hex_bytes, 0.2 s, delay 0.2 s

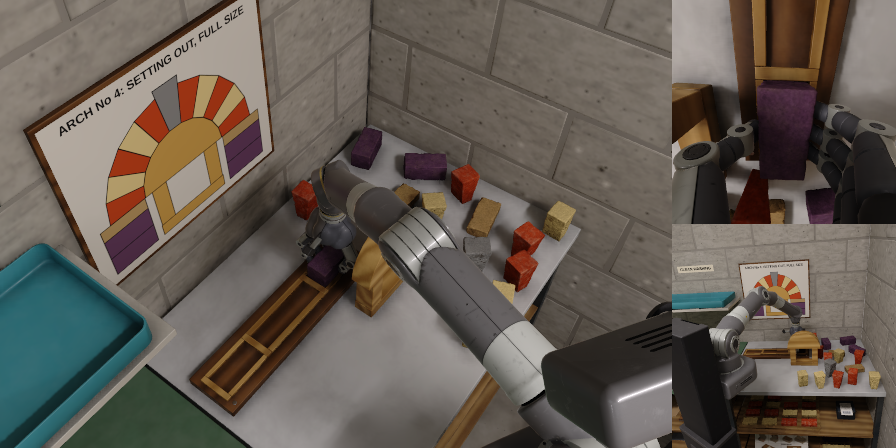R -19 1310 974, -3 100 5, -79 -6 61, 50, tips 0 -37 175, 30 36 178, 0 36 178, -30 36 178. Base. Camera 1376, 0 77 64, 100 1 0

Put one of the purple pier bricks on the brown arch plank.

7FC81282781E7FF803C458007BD812800826805800826805800826805800800800
